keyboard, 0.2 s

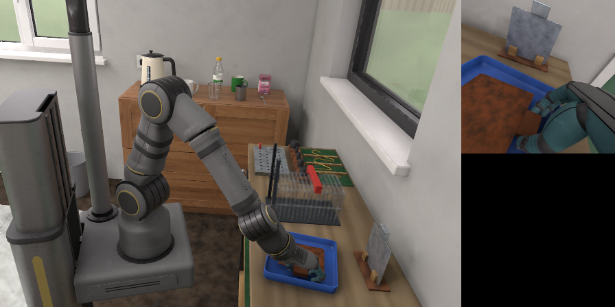R 200 599 622, 9 92 38, 94 4 -33, 37, tips 14 17 105, 18 61 106, 4 71 105. Base. Camera 621, 2 43 90, 100 -6 0

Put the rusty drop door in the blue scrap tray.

> r1 z2 thumb -1 -3 0 index 0 5 1
